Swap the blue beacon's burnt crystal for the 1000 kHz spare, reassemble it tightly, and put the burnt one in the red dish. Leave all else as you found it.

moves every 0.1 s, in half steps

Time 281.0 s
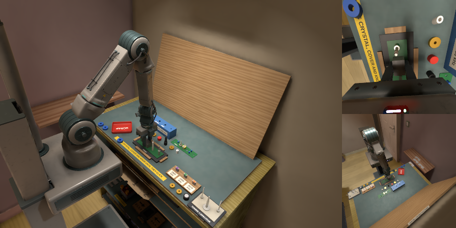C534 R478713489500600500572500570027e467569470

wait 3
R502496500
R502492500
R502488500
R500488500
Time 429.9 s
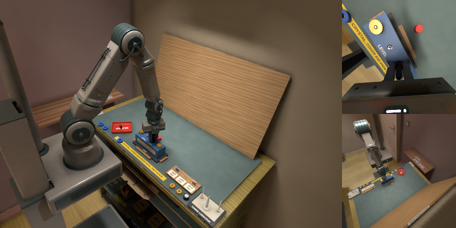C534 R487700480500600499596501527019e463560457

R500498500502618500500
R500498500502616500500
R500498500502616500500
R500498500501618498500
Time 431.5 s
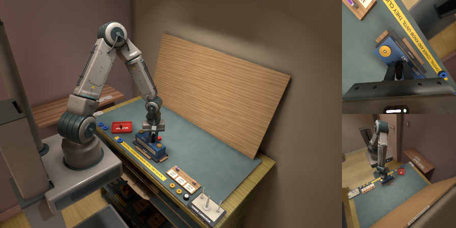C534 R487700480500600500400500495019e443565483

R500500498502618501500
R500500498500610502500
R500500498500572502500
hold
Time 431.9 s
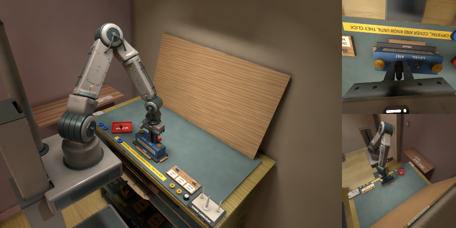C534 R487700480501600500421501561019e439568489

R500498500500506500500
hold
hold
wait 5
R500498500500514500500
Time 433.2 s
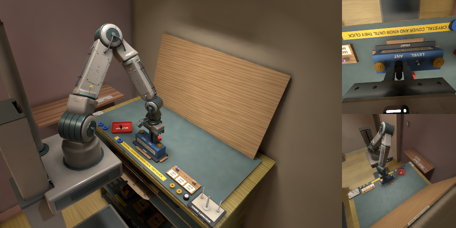C534 R488700480500600500430500571018e438569490

hold
R500498498500504500514
hold
hold
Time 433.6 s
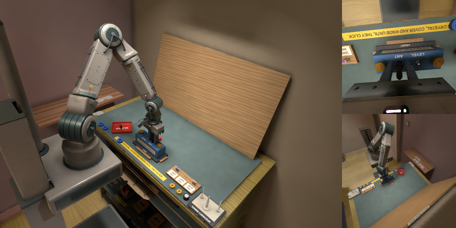C534 R487700479500600500431500572032e438569490

hold
hold
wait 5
R498476500
R498456500500498500500e466478487
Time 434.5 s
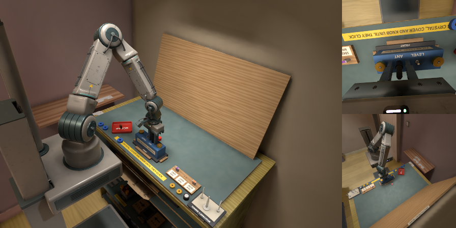C534 R487699479500600500431500572032e436568490

R499460502500496500500
R501480506500486500500
R509494522500452500500
R514498542500416500506
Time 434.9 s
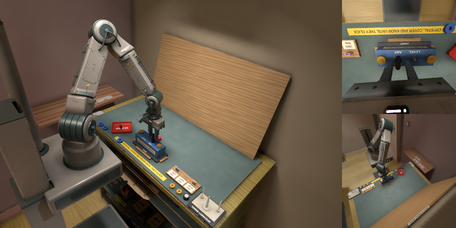C534 R488693481500600500421500561032e433565488

R521504563500394498500
R527514578500386498500
R528546582500384498500
R525578578500386500500
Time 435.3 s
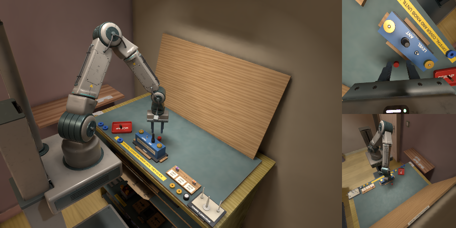C534 R493697496501600500401500487038e439568489

R521584561500400500500
R514570540502422500500
R504538518502454500500
R501514506
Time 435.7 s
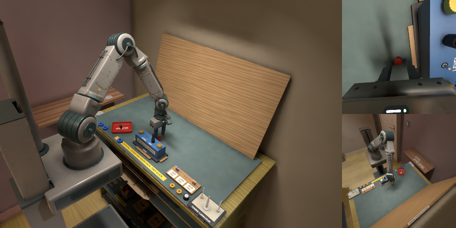C534 R496711505500600500423500436038e450577494

hold
hold
R500512498
R500526500
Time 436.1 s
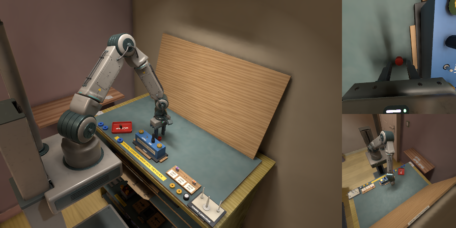C534 R496712505500600500424500435038e451578494

R500532500
R500528502
R500516500
R500506500
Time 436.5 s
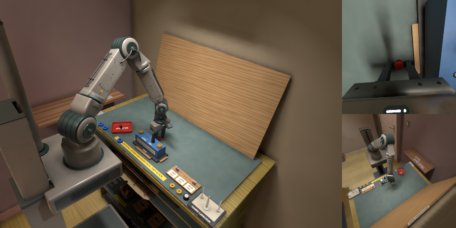C534 R496718506500600500424500436038e454582495

hold
R500500498500500500462
hold
hold
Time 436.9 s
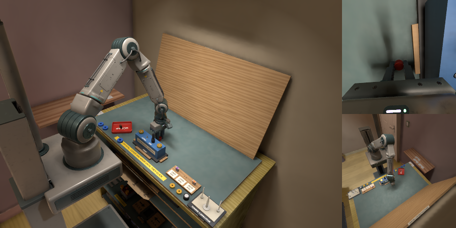C534 R496718505500600500424500436023e454582495

hold
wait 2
R500476500
R498448499500498500500
R488420491500486498500
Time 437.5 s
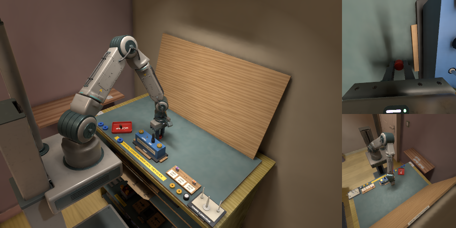C534 R496713505500600500424500435023e451578494

R474408475500470500500
R452414454500444500500
R433432436500426500500
R429462435498422499500
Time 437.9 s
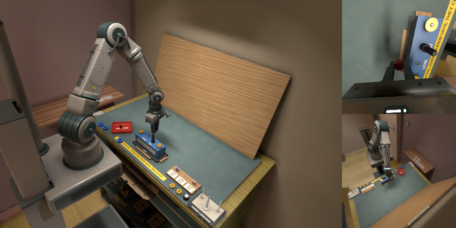C534 R487696497501600501451501413023e443562480

R440488444498432500500
R466508467498456500500
R487516487
R497512497500496500500
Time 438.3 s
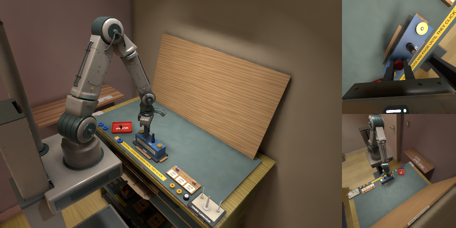C534 R479696490500600500483500402023e442558473

hold
hold
hold
R502502500
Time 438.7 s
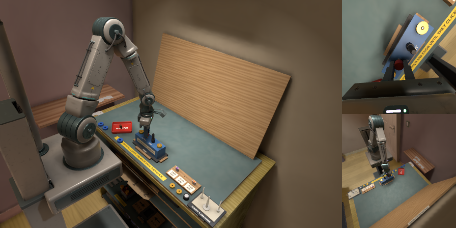C534 R478696489500600500483500401023e443558473

R503502497
R503506495
R501508498
R500510500
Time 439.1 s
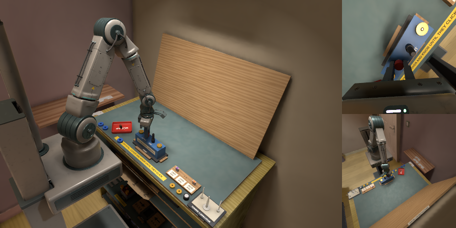C534 R479697489500600500483500401023e444558474

R500510500
R500510500
R500508500
hold
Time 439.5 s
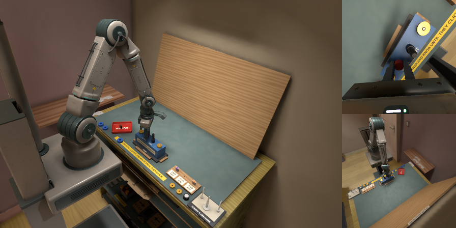C534 R479699489500600500483500401023e445560475

R500502500
hold
hold
R500504500
R500508500
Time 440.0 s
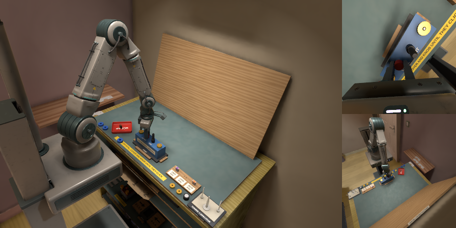C534 R479700489500600500483500401023e446560475

R500510500
R500514500
hold
hold
R500518500
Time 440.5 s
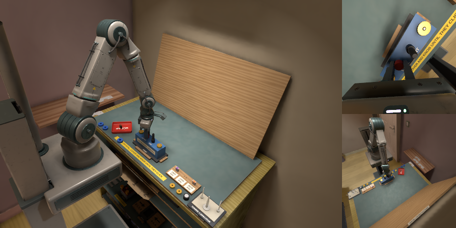C534 R479700489500600500483501401023e446560475

R500520500
R500524500
R500526500
hold
hold
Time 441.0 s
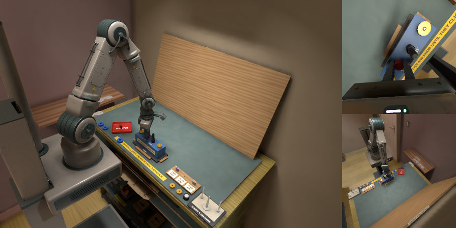C534 R479700489500600501483501401023e447560475

R500512500
R500500500
R500498500
hold
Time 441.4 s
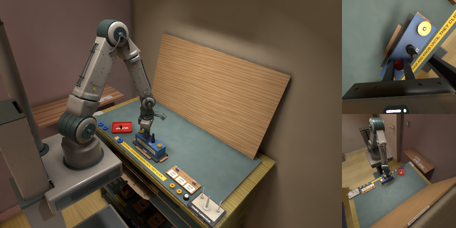C534 R479700489500600500483500401023e446560475

hold
R500498500500500500515
hold
hold
